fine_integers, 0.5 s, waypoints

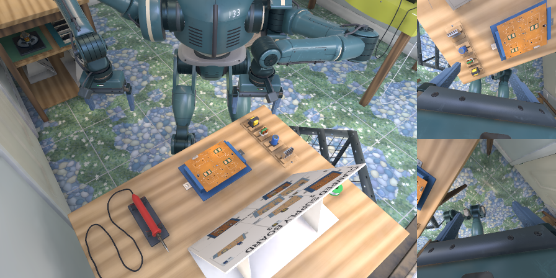R 396 -312 196, 0 0 -100, 0 -100 0, 110. L 399 120 191, 0 0 -100, 0 -100 0, 110. Base. Camera 1014 -30 852, -60 1 -80, 0 100 1
39586,-31200,19625,31415,-17,9,11000,39899,11970,19108,31411,3,7,11000,0,0,0

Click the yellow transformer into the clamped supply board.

39577,-31194,19628,31414,-15,11,11000,37579,12749,19090,31324,2383,8,6741,28,17,-3
